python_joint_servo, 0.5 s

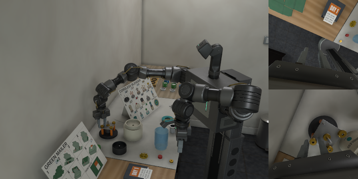R joints 97 25 -127 55 -65 24 25, 654 -366 93, 0 0 -100, -99 -16 0, 31. L joints 139 42 -123 120 -75 31 -44, 441 311 325, 0 0 -100, -44 -90 0, 35. Torso joints 737. Base. Camera 1005 1190 1092, -32 -85 -42, -93 36 0
right.servo_j([1.700, 0.436, -2.218, 0.962, -1.129, 0.426, 0.428])
right.gripper.move(0.031)
left.servo_j([2.429, 0.730, -2.150, 2.101, -1.301, 0.545, -0.764])
left.gripper.move(0.035)
torso.move(0.737)
base.move(0.000, 0.000, 0.000)

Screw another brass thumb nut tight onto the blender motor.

right.servo_j([1.691, 0.436, -2.209, 0.954, -1.135, 0.420, -0.441])
right.gripper.move(0.000)
left.servo_j([2.423, 0.730, -2.151, 2.105, -1.298, 0.537, -0.760])
torso.move(0.740)
